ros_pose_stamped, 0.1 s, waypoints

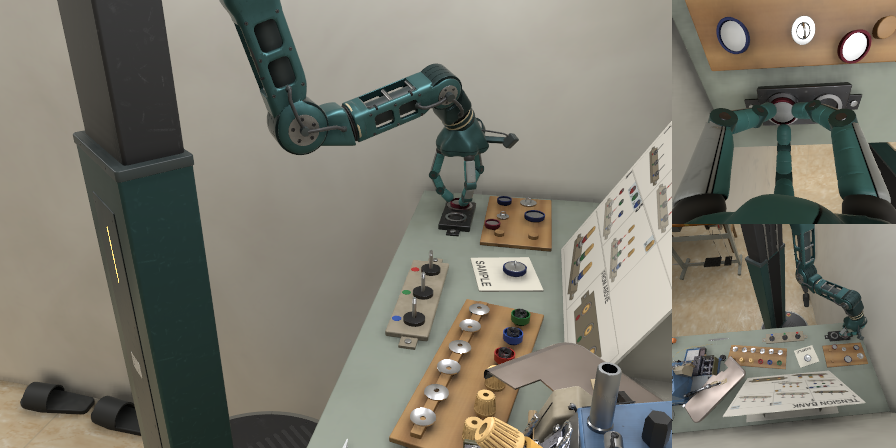R 480 -88 38, 0 0 -100, -99 -11 0, 23, tips 0 -19 151, 17 10 151, -18 10 151. Base. Camera -363 -938 534, 49 76 -42, 83 -56 -4
pose: {position: {x: 0.4802, y: -0.0882, z: 0.0379}, orientation: {x: -0.745, y: 0.667, z: -0.002, w: 0.000}}
gripper: {position: 0.0228}
thumb: {thumb_x: 0.0000, thumb_y: -0.0193, thumb_z: 0.1512}
index: {index_x: 0.0169, index_y: 0.0097, index_z: 0.1509}
middle: {middle_x: -0.0176, middle_y: 0.0102, middle_z: 0.1513}
base: {forward: 0.0000, left: 0.0000, turn_left: 0.000}

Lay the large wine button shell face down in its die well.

pose: {position: {x: 0.4807, y: -0.0884, z: 0.0358}, orientation: {x: -0.745, y: 0.667, z: -0.003, w: 0.001}}
gripper: {position: 0.0082}
thumb: {thumb_x: 0.0000, thumb_y: -0.0132, thumb_z: 0.1480}
index: {index_x: 0.0075, index_y: 0.0043, index_z: 0.1458}
middle: {middle_x: -0.0075, middle_y: 0.0044, middle_z: 0.1462}
base: {forward: 0.0002, left: 0.0000, turn_left: 0.001}
